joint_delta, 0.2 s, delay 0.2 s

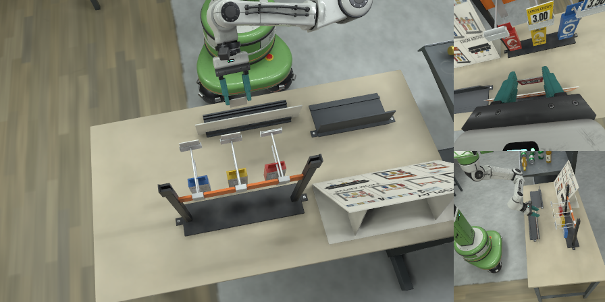R joints -39 58 103 132 -8 -102 100, 735 -163 993, 76 2 -65, -1 -100 -5, 51. Torso joints 537. Base. Camera 1240 -252 1842, -38 3 -92, 19 98 -5

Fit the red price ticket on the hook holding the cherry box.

R463577393472381542581497
